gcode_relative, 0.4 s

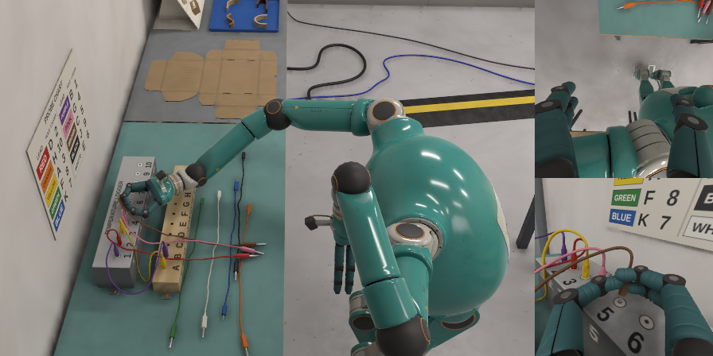R 798 -67 123, 80 60 3, 58 -78 26, 0, tips 0 -8 130, 12 -2 128, -12 10 133. L 223 291 350, 0 0 -100, 0 -100 0, 126, tips 0 75 145, 12 -74 147, -12 -74 147. Base. Camera 348 1209 1449, 3 -73 -69, -100 -4 0

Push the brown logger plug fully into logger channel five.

T1 G91 G1 X-4.1 Y-2.0 Z-3.3
T1 M100 (thumb) 0.0 -0.3 1.7
T1 M100 (middle) 0.0 -0.9 -1.0
